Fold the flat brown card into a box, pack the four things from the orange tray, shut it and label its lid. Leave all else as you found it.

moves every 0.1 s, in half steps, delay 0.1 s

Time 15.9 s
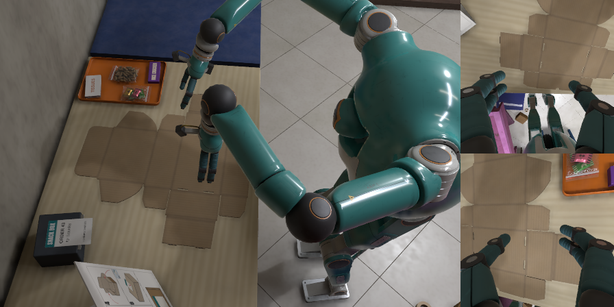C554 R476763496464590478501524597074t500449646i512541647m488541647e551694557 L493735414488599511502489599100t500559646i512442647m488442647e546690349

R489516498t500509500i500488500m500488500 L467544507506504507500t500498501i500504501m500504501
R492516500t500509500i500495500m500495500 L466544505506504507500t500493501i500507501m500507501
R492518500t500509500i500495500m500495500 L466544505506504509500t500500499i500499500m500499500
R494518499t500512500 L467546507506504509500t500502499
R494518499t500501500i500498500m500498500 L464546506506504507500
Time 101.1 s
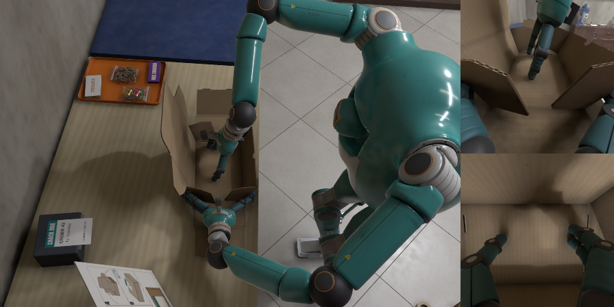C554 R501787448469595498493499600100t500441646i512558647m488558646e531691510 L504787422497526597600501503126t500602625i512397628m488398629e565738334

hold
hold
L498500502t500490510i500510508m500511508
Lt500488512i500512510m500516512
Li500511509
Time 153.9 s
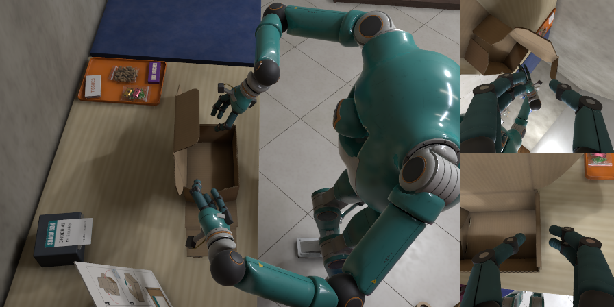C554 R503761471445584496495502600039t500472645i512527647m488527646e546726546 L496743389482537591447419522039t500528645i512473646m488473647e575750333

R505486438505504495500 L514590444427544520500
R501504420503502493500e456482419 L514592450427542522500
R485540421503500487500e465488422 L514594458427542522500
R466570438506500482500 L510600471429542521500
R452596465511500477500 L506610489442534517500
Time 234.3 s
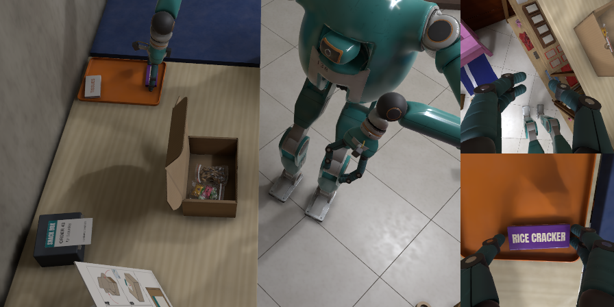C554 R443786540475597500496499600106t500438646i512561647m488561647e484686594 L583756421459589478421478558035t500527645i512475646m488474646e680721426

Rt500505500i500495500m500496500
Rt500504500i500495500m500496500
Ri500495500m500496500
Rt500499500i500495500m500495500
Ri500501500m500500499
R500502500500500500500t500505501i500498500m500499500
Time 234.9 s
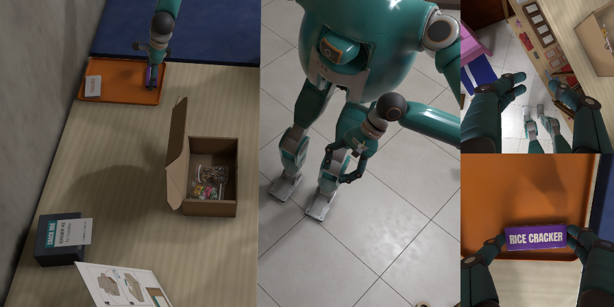C554 R443786541476597501496498600098t500440645i512555646m488555646e484687594 L583756421459589478421478558035t500527645i512475646m488474646e680721426

Rt500510502i500495501m500496501
R500500500t500512501i500491501m500492501
R500492502
R500480502t500511500i500490500m500491500
R500458498m500490500
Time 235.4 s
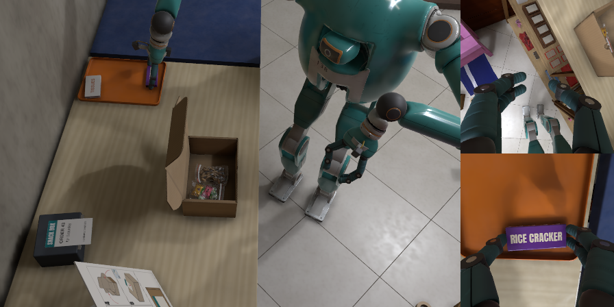C554 R443784541476597501496498600091t500444646i512550647m488555647e485686595 L583756421459589478421478558035t500527645i512475646m488474646e680721426

R500436498t500511500i500495500m500487500
R500416498t500511500m500486500
R500410498
R500442500
R500480500
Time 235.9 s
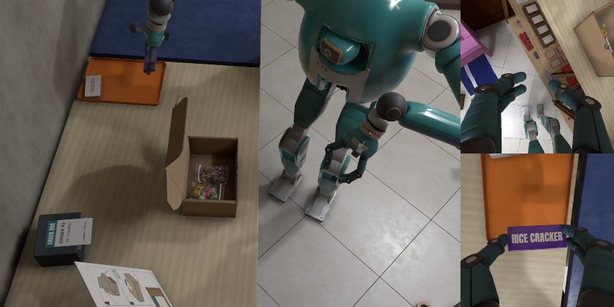C554 R444765541475597501496498600088t500445645i512547647m488554646e489681601 L583756421459589478421478558035t500527645i512475646m488474646e680721426

hold
hold
R543492464501502504500
R589486428502502510500
R608482411503502514500
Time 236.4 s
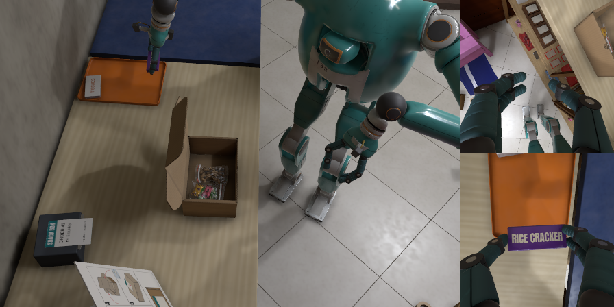C554 R453763533472596502496497600088t500445645i512547647m488554646e488681599 L583756421459589478421478558035t500527645i512475646m488474646e680721426

R606482412501502514500
R606482412501502512500e470510417
R606482412503502512500e467512393
R604480412503502514500e472516377
R607484416503502512500e483518363
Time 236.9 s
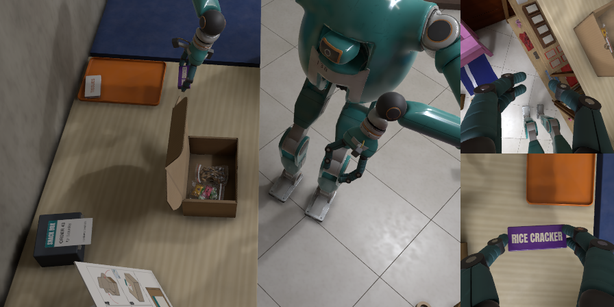C554 R481759510461592505499494600088t500445645i512547647m488554646e479685574 L583756421459589478421478558035t500527645i512475646m488474646e680721426

R606482414501502512500e497512351
R606484412501502512500
R601486409501502512500
R589486401501502512500e553490347
R558494387e562484370
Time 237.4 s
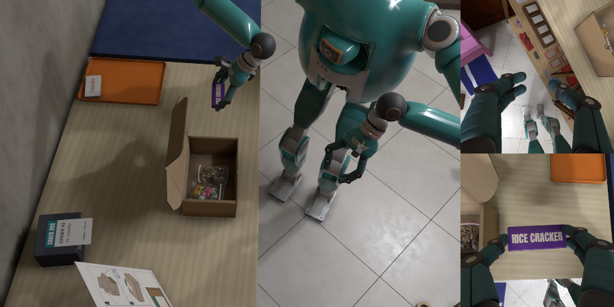C554 R508754486451587507502493600088t500445645i512547647m488554646e485687532 L583756421459589478421478558035t500527645i512475646m488474646e680721426

R526500372501500504500e559496395
R504508366
R497506364
R495506364
R492514369
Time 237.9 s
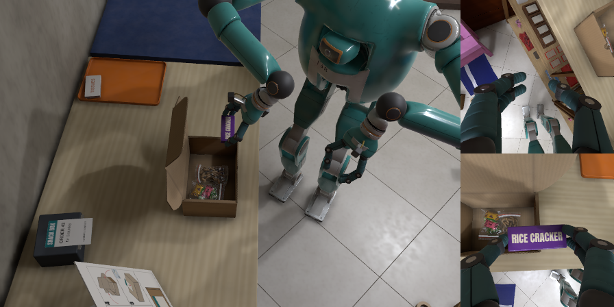C554 R511755450450586508502492600088t500445645i512547647m488554646e503690507 L583756421459589478421478558035t500527645i512475646m488474646e680721426

R479546392496498493500
R469584421494498483500
R469616460493500469500
R481624488494500460500
R490592500494500471500
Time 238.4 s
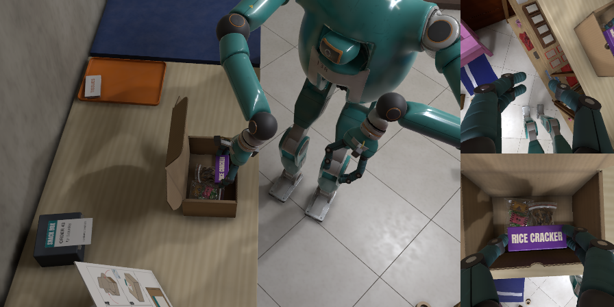C554 R507778432469595506502494600088t500445645i512547647m488554646e510706500 L583756421459589478421478558035t500527645i512475646m488474646e680721426

R494546501495500485500
R498516500
hold
hold
hold
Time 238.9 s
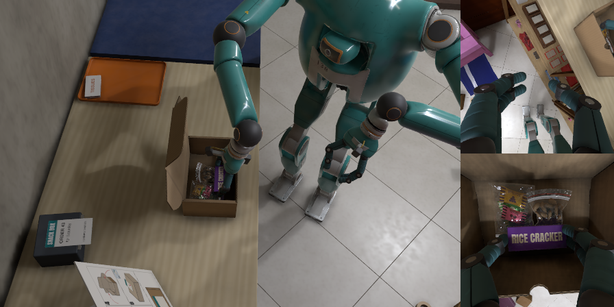C554 R507783432475597504502497600088t500446645i512547647m488554646e509710501 L583756421459589478421478558035t500527645i512475646m488474646e680721426

R498506502
hold
hold
R500500500
hold
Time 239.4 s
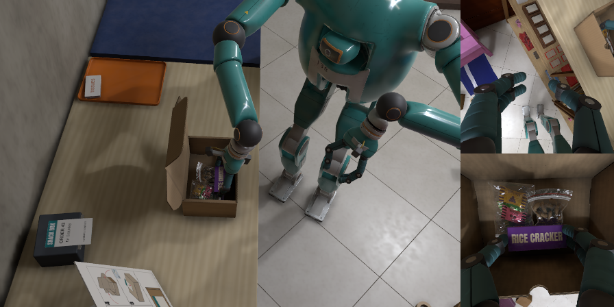C554 R507783432475597504502497600088t500446645i512547647m488554646e509710501 L583756421459589478421478558035t500527645i512475646m488474646e680721426

hold
hold
hold
R500500500
hold
hold
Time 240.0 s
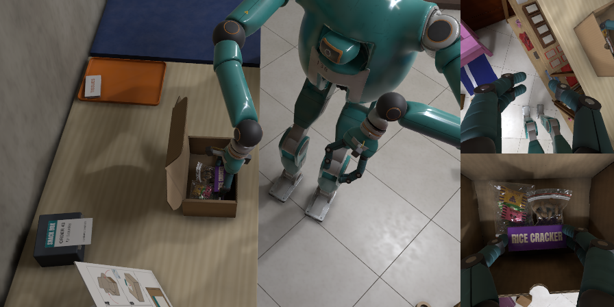C554 R507783432475597504502497600088t500446645i512547647m488554646e509710501 L583756421459589478421478558035t500527645i512475646m488474646e680721426

hold
Rt500507501i500498500m500491501
Rt500502500i500499500m500498500
Rt500499500i500501500m500501500
Rt500498500i500503500m500502500
Rt500497500i500504500m500503500
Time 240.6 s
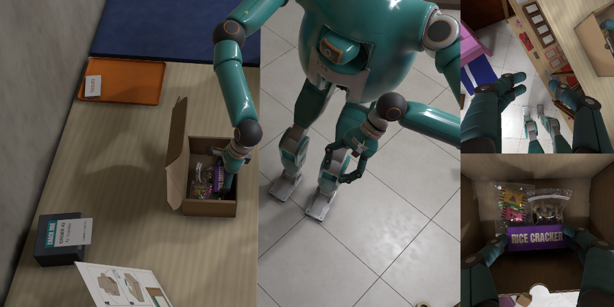C554 R507783432475597504502497600092t500443645i512548647m488557646e509710501 L583756421459589478421478558035t500527645i512475646m488474646e680721426

Rt500495500i500508500m500504500
Rt500495500i500513500m500506500
Rt500497500i500513499m500504500
Ri500507499m500500501
Ri500501500m500498500
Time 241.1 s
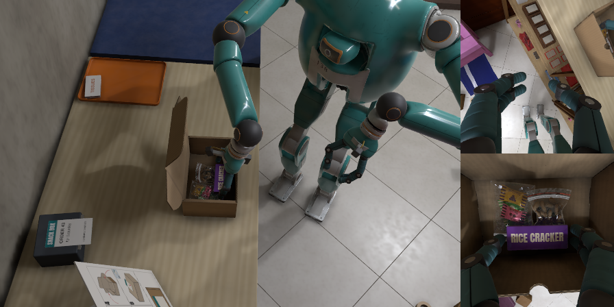C554 R507783432475597504502497600107t500439645i512562646m488562647e509710501 L583756421459589478421478558035t500527645i512475646m488474646e680721426

R502486500501500506500i500498500
R508446500503500522500
R520408500506498536500t500501500
R530392498506498536500
R530406498504498528500
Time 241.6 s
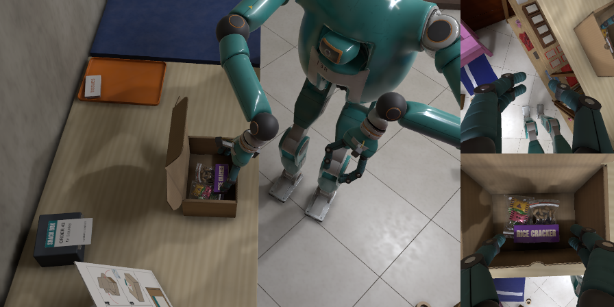C554 R510766432456590506502494600104t500439645i512560646m488560646e513700497 L583756421459589478421478558035t500527645i512475646m488474646e680721426

R516446499501500516500
hold
R500500500
hold
hold
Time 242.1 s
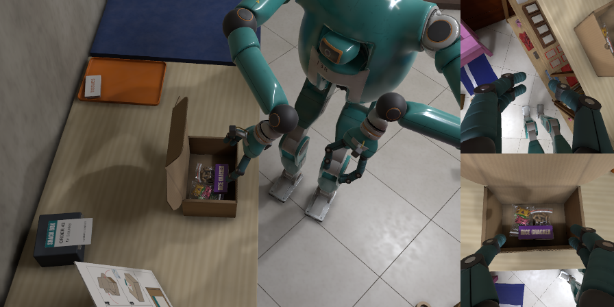C554 R512759432450586507502493600104t500439645i512560646m488560646e516696496 L583756421459589478421478558035t500527645i512475646m488474646e680721426

R494486548t500501500i500497500m500498500
R490474598502500500500t500509500i500489500m500489500
R492476623t500511500i500487500m500488500
R499490627t500510500i500487500m500488500
R503496626t500506500i500488500m500488500e438472575
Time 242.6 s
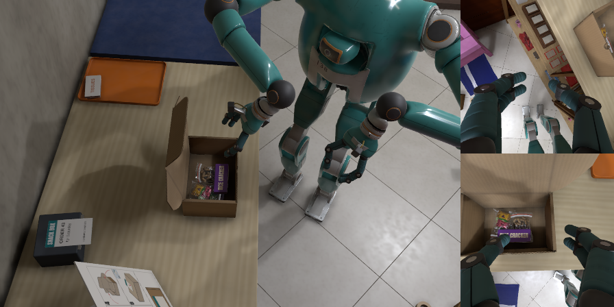C554 R511755455449586506501494600082t500449645i512548646m488549646e499690511 L583756421459589478422478558035t500527645i512475646m488474646e680721426

R503494626t500504500i500494500m500495500e450458574
R503494626502502498500t500505500i500495500m500495500e457464575
R494496622502500498500t500508500m500497500e456478581
R449506595502496498500t500499500i500497500m500496500e453492596
R401516564503494497500t500500501i500499500m500498500e453500613
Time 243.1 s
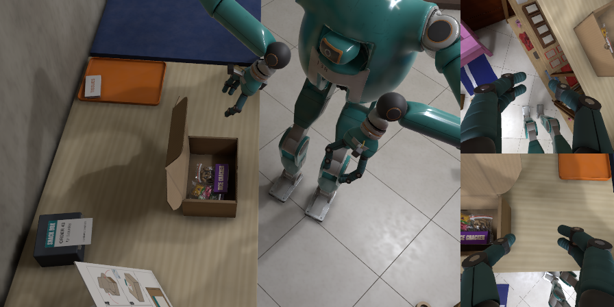C554 R507754486450586505500494600067t500456645i512540646m488540646e486682533 L583756421459589478422478558035t500527645i512475646m488474646e680721426

R378520549503492497500t500502500i500499500
R375520545502492498500t500508500i500496500m500497500
R375522545500492498500t500500499i500500501m500499500
R375520545500490498500t500501500i500501500m500501500
R375520545500490498500i500502500m500501500
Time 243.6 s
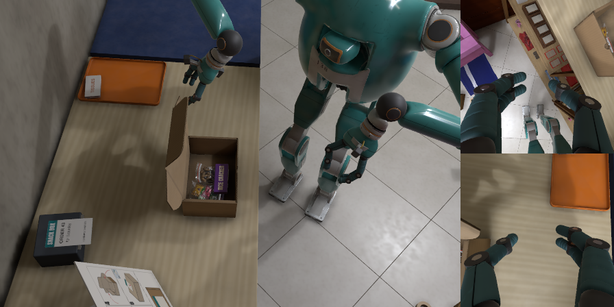C554 R473759498451587502492493599063t500458645i512538647m488539646e479684563 L583756421459589478421478558035t500527645i512475646m488474646e680721426

R377518545500490498500
R377518545500490500500
R377520545500490500500
R377520545500490500500
R376518543500490498500
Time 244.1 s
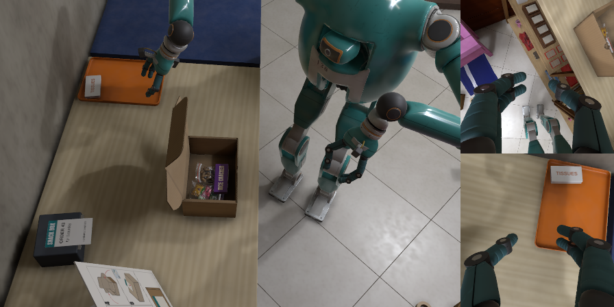C554 R439764510452588497483494598063t500459646i512539646m488539646e480686579 L583756421459589478421478558035t500527645i512475646m488474646e680721426

R376518543500490498500
R377518545500490500500e495508497
R377518545500490500500
R380520540500490500500
R392536538500490500500
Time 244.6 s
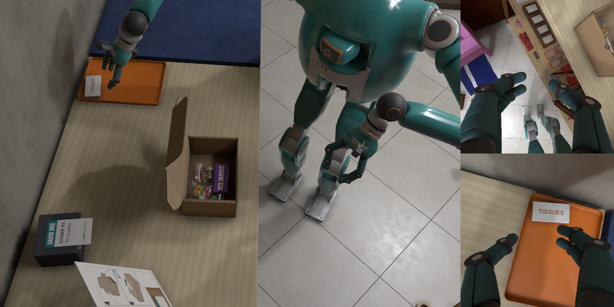C554 R406769522453588493475494597063t500459646i512539646m488539646e479690577 L583756421459589478421478558035t500527645i512475646m488474646e680721426

R410550530500492500500
R448546517
R484532503
R502516498
hold
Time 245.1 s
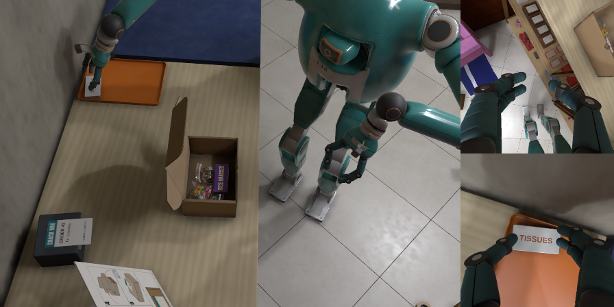C554 R393779526453588491471494596063t500459646i512539646m488539646e477699570 L583756421459589478421478558035t500527645i512475646m488474646e680721426

hold
hold
hold
R498504502500502500500
R498508502
R498510502500502500500
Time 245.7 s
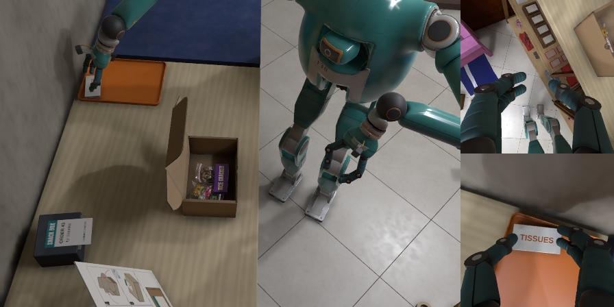C554 R393779527453588492472494596063t500459646i512539646m488539646e477700570 L583756421459589478421478558035t500527645i512475646m488474646e680721426

R500508500
R500508500
R500508500
R500508500
R500506500
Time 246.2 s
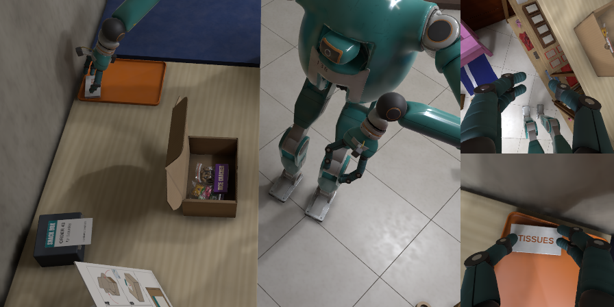C554 R393782527453588492473494596063t500459646i512539646m488539646e477701569 L583756421459589478421478558035t500527645i512475646m488474646e680721426

R500508500
R500508500
R500508500
R500508500
R500500500
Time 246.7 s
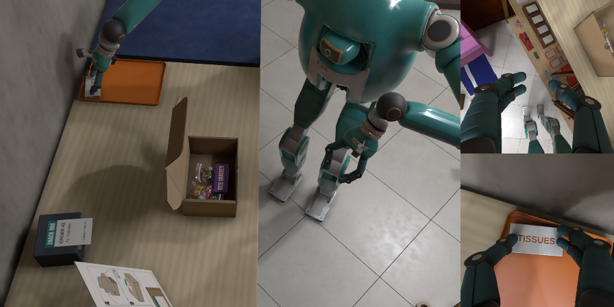C554 R393783527453588492473495596063t500460645i512539646m488539646e477702569 L583756421459589478421478558035t500527645i512475646m488474646e680721426

hold
hold
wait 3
R500504500
R500506502
R505506505
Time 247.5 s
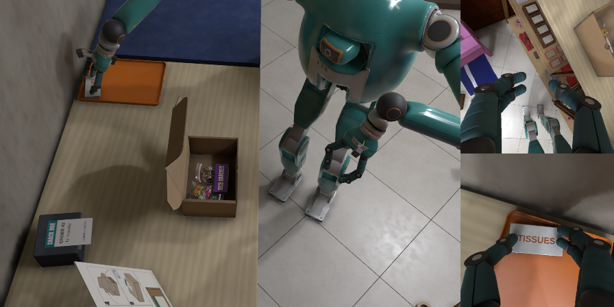C554 R393783527453588492473495596063t500459645i512539646m488539646e477702569 L583756421459589478421478558035t500527645i512475646m488474646e680721426

R508506509
R511506514
R516506519
R519506521
R519506521
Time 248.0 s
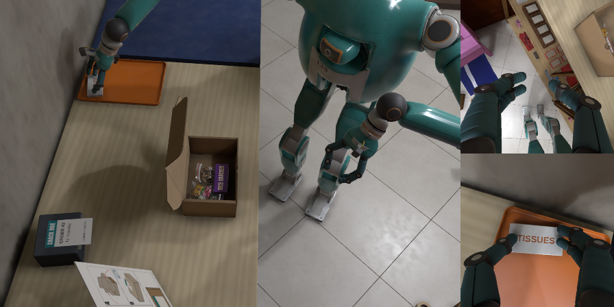C554 R396783529453588491473495596064t500459645i512539646m488539646e477699574 L583756421459589478421478558035t500527645i512475646m488474646e680721426

R516506519502500498500
R514506515t500501500
R511506512
R508504509
R503494505t500501500
